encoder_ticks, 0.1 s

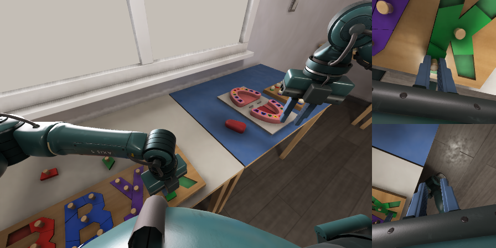R joints 86 79 -62 122 -78 111 77, 341 -346 237, 0 0 -100, -53 -85 0, 24. L joints 81 17 -98 119 -103 86 -52, 299 5 42, 0 1 -100, 42 -91 -1, 13. Torso joints 297. Base. Camera 110 -15 489, 71 -14 -69, -19 -98 0
3026,2943,1340,3432,1161,3306,2921,24,2968,2236,933,3397,880,3022,1457,13,297,0,0,2048

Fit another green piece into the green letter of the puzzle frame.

3026,2942,1340,3432,1161,3306,2921,24,2960,2236,924,3393,868,3015,1455,0,297,0,0,2048
